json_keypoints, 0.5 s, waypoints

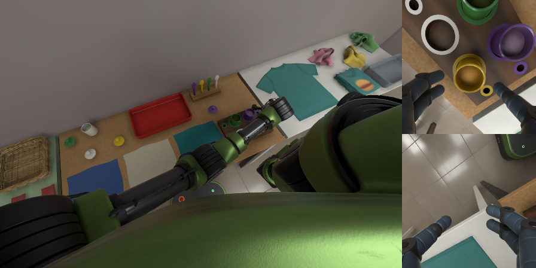R 223 -657 163, 0 0 -100, 32 95 0, 50, tips 0 -34 146, 12 33 147, -12 33 147. L 382 -420 106, 1 1 -100, 82 -58 0, 71, tips 0 44 146, 12 -43 147, -12 -43 146. Base. Camera 91 -19 795, 40 -10 -91, -25 -97 0
{"right": {"points": [223.1, -656.1, 283.4, 212.3, -689.7, 163.5, 234.3, -623.4, 163.3], "thumb": [0.0, -34.2, 145.6], "index": [11.5, 32.8, 146.7], "middle": [-11.5, 32.6, 146.7]}, "left": {"points": [380.6, -420.8, 226.2, 419.0, -445.9, 106.4, 345.0, -393.6, 106.1], "thumb": [0.0, 44.4, 145.9], "index": [11.5, -43.4, 146.7], "middle": [-11.5, -43.1, 146.4]}, "base": [0.0, 0.0, 0.000]}

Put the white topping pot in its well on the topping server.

{"right": {"points": [223.1, -656.2, 283.3, 212.4, -689.7, 163.4, 234.4, -623.7, 163.1], "thumb": [0.0, -34.4, 145.7], "index": [11.5, 32.5, 146.7], "middle": [-11.5, 32.3, 146.7]}, "left": {"points": [416.6, -327.6, 265.9, 459.0, -346.9, 145.9, 374.6, -307.8, 145.9], "thumb": [0.0, 46.0, 145.9], "index": [11.5, -44.3, 146.7], "middle": [-11.5, -44.0, 146.4]}, "base": [0.1, 0.1, 0.000]}
